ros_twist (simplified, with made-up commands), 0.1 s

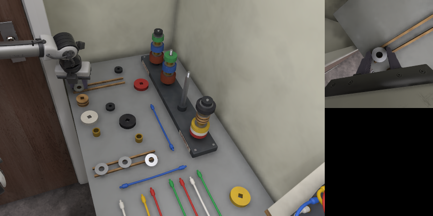R 697 296 823, 20 16 -97, 63 -77 0, 39. Base. Camera 250 -369 1555, 57 36 -74, 61 -79 8

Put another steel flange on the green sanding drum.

twist: {linear: {x: 0.057, y: -0.075, z: 0.142}, angular: {x: -0.01, y: 0.00, z: -0.24}}
gripper: {position: 0.028}
cmd_vel: {linear: {x: 0.000, y: 0.000}, angular: {z: 0.00}}
